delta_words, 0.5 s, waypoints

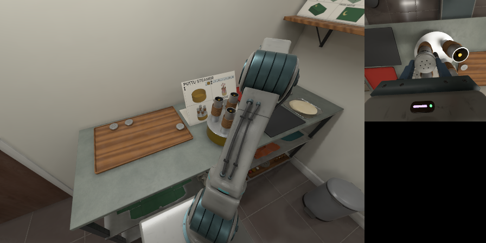R 347 425 601, 0 100 0, -90 0 -43, 55. Base. Head -23 44. Camera 1545, 0 70 71, 100 0 0

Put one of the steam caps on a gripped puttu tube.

R right 1 down 31 near 1 close 10 B500500500
